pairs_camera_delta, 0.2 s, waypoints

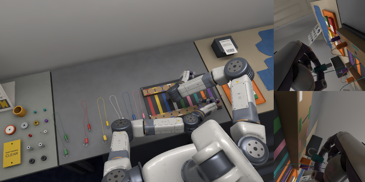R 343 -71 1224, 89 -1 45, -23 -87 44, 4, tips 19 33 106, 18 60 108, 7 45 62, -10 43 56, -22 42 51. L 372 42 1115, 9 -68 73, -100 -8 6, 2, tips 18 -33 107, 18 -57 108, 7 -44 66, -10 -42 59, -21 -40 54. Base. Camera 1936, 0 -45 -89

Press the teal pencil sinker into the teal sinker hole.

R: position x=+1 y=+1 z=+2 rotation rx=-1.1 ry=+0.1 rz=-0.6 grip=-4 thumb thumb_x=+0 thumb_y=+5 thumb_z=-2 index index_x=+1 index_y=-6 index_z=-4 middle middle_x=+0 middle_y=-1 middle_z=+1 ring ring_x=+0 ring_y=-1 ring_z=+0 little little_x=+0 little_y=+0 little_z=+0 | L: position x=+0 y=+4 z=+8 rotation rx=-0.1 ry=+0.4 rz=-0.2 grip=-2 thumb thumb_x=+0 thumb_y=-4 thumb_z=-2 index index_x=+0 index_y=+3 index_z=-2 middle middle_x=+0 middle_y=+0 middle_z=-1 ring ring_x=+0 ring_y=+0 ring_z=+0 little little_x=+0 little_y=+0 little_z=+0 | base forward=+0 left=+0 turn_left=+0.0
